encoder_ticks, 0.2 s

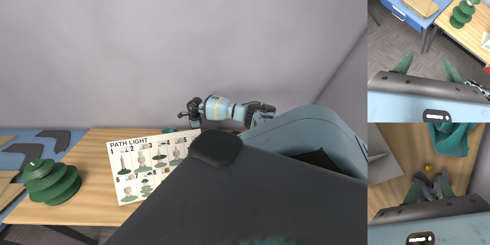R joints 44 74 -43 84 -103 81 -41, 398 -570 910, 0 -1 -100, 71 -70 1, 48. L joints 57 110 -63 113 -54 33 -40, 384 514 1089, 64 -31 -70, -44 -90 1, 75. Torso joints 508. Base. Head -52 37. Camera 79 -68 1447, 49 -62 -61, -78 -62 0
2551,2890,1558,3004,879,2972,1587,48,2700,3304,1336,3331,1439,2421,1597,75,508,0,0,2048,1461,2472

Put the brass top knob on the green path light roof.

2541,2870,1554,2986,865,2955,1675,44,2701,3304,1335,3331,1440,2421,1597,75,508,0,0,2048,1462,2472
